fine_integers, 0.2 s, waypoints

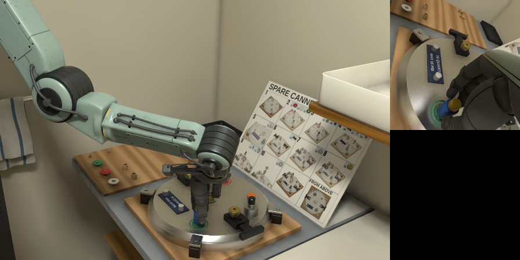R 99 -505 94, -1 1 -100, 98 18 0, 27, tips 19 32 148, 31 81 150, 8 77 149, -13 51 70. Base. Camera -764 -607 696, 90 13 -41, 15 -99 3
9911,-50460,9383,-20048,-24080,-17,2744,1871,3230,14838,3098,8100,14951,767,7669,14938,-1342,5069,6965,0,0,0

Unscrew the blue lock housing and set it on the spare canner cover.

9707,-50255,9373,-29176,-11678,21,3174,1944,3076,14832,3098,8169,14949,766,8062,14944,-1340,4894,7873,5,0,0
